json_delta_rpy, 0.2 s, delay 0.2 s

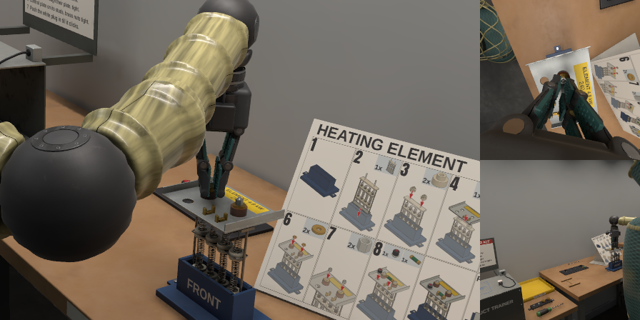R 713 -302 215, -1 1 -100, 93 -37 -1, 9. Camera 169 -1254 646, 49 80 -34, 86 -50 9

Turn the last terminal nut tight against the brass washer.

{"arm": {"position": {"x": -3.9, "y": 5.2, "z": -0.1}, "rotation": {"roll": -0.2, "pitch": 0.0, "yaw": -20.8}, "grip": 0.00}}
